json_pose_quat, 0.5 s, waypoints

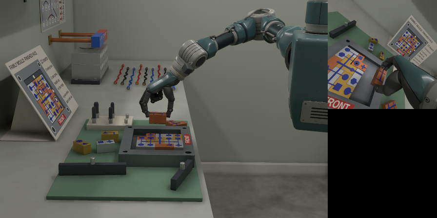R 503 -201 966, 2 0 -100, 98 22 2, 50, tips 16 14 124, 23 78 125, 6 78 125, -10 43 56, -22 42 51. Base. Camera 162 1100 1382, 23 -93 -29, -97 -25 2
{"arm": {"position": [0.503, -0.201, 0.966], "rotation": [0.008, 0.624, 0.781, 0.005], "gripper": 0.050, "thumb": [0.016, 0.014, 0.124], "index": [0.023, 0.078, 0.125], "middle": [0.006, 0.078, 0.125], "ring": [-0.010, 0.043, 0.056], "little": [-0.022, 0.042, 0.051]}, "base": [0.000, 0.000, 0.000]}

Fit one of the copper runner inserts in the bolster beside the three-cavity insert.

{"arm": {"position": [0.452, -0.180, 0.953], "rotation": [0.004, 0.611, 0.792, 0.006], "gripper": 0.035, "thumb": [0.018, 0.043, 0.118], "index": [0.023, 0.064, 0.122], "middle": [0.006, 0.063, 0.121], "ring": [-0.010, 0.042, 0.056]}}
